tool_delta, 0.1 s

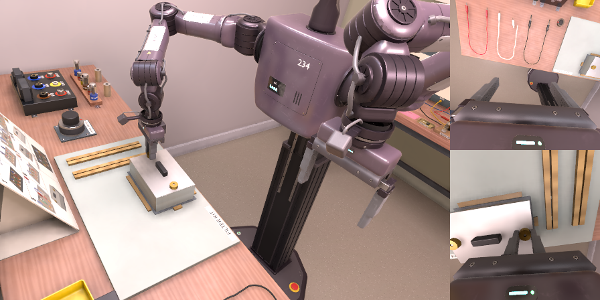R -149 698 888, 0 100 0, -52 0 86, 24. L 232 360 398, 0 100 0, -66 0 75, 110. Base. Camera 789, 8 59 80, 99 -14 0

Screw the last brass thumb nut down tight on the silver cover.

R500500501500500500515 L500500500 B500500500
